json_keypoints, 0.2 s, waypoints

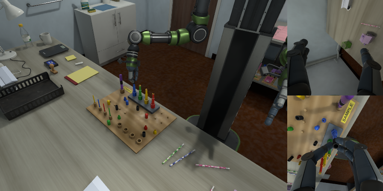R 387 -437 153, -6 -1 -100, -93 -37 6, 6, tips 0 -13 145, 12 9 146, -12 10 147. L 546 222 406, 86 0 -51, -51 0 -86, 126, tips 0 75 145, 12 -74 147, -12 -74 147. Base. Camera 1047 142 775, -60 -46 -65, -60 80 -1
{"right": {"points": [394.0, -435.8, 273.0, 398.9, -432.4, 152.5, 375.3, -441.9, 153.9], "thumb": [0.0, -12.9, 144.9], "index": [11.5, 9.3, 146.3], "middle": [-11.5, 10.2, 146.8]}, "left": {"points": [442.6, 221.8, 467.2, 508.2, 222.0, 342.9, 583.1, 222.0, 468.4], "thumb": [0.0, 75.2, 145.4], "index": [11.5, -74.1, 146.5], "middle": [-11.5, -74.1, 146.5]}, "base": [0.0, 0.0, 0.000]}

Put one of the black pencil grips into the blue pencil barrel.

{"right": {"points": [393.4, -436.0, 266.3, 395.9, -433.6, 146.0, 377.4, -441.1, 147.1], "thumb": [0.0, -7.6, 143.0], "index": [11.5, 6.2, 145.4], "middle": [-11.5, 4.3, 144.7]}, "left": {"points": [442.7, 221.9, 467.1, 508.3, 222.0, 342.9, 583.2, 222.1, 468.4]}, "base": [0.2, 0.0, 0.000]}
